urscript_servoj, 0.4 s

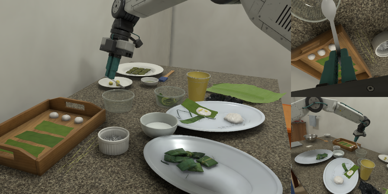R joints 32 57 52 21 77 69, 943 -383 159, 12 34 -93, -96 29 -2, 7. Camera 509 451 446, 32 -88 -36, -94 -35 3
servoj([0.5616, 0.9992, 0.9022, 0.3679, 1.3401, 1.2000])
rq_move(239)

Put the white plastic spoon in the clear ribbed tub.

servoj([0.5459, 1.1139, 0.7145, 0.3137, 1.3667, 1.2612])
rq_move(244)
